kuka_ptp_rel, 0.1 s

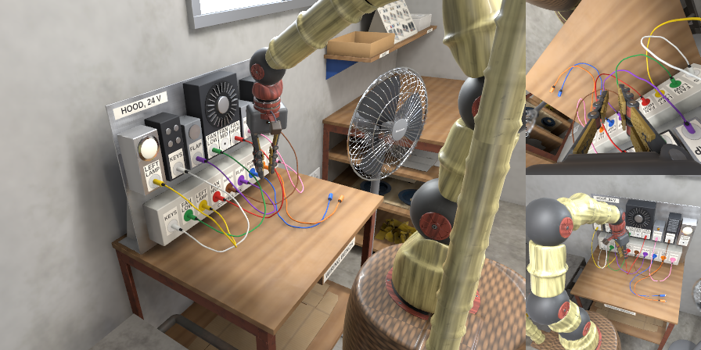R joints 5 -11 27 109 -7 46 38, 492 -64 208, 14 -10 -99, 62 78 1, 20. Torso joints 171. Camera -63 692 679, 53 -71 -47, -81 -58 -4

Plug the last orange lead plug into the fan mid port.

PTP_REL {A1 2.81, A2 0.13, A3 0.44, A4 0.37, A5 -0.04, A6 -0.55, A7 0.54}
